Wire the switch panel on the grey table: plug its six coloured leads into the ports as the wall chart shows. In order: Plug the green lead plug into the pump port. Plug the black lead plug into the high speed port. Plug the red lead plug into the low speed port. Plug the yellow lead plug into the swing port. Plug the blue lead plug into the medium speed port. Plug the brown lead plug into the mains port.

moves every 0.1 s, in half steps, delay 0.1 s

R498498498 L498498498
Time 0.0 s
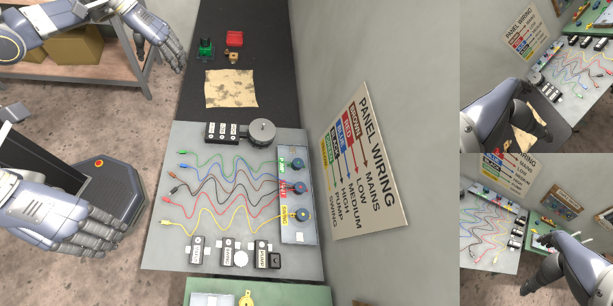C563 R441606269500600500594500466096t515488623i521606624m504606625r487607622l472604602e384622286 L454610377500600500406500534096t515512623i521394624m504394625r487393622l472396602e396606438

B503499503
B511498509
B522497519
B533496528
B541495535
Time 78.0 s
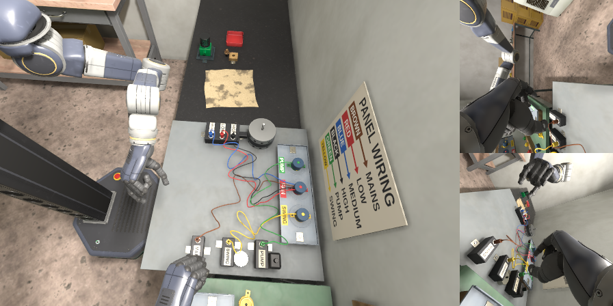C563 R488645248555578530492470595010t515529624i515565626m506543574r490540566l479539559e395637205 L454644294543579456571500571037t515489624i515417625m506457574r490459565l479461559e439640397

hold
hold
hold
hold
hold
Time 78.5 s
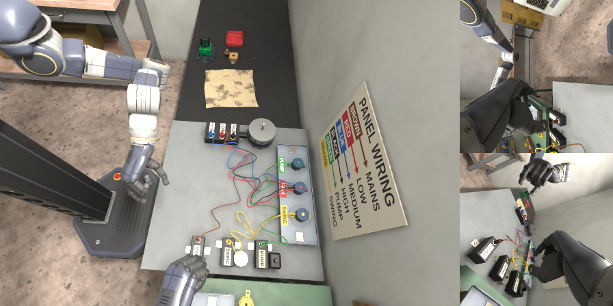C563 R488645248555578530492470595010t515529624i515565626m506543574r490540566l479539559e395637205 L454643294543579456571500571037t515489624i515417625m506457574r490459565l479461559e439640397

hold
hold
hold
hold
hold
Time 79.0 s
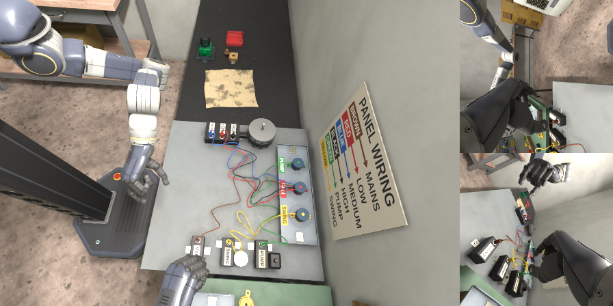C563 R488645248555578530492470595010t515529624i515565626m506543574r490540566l479539559e395637205 L454643294543579456571500571037t515489624i515417625m506457574r490459565l479461559e439640397

done
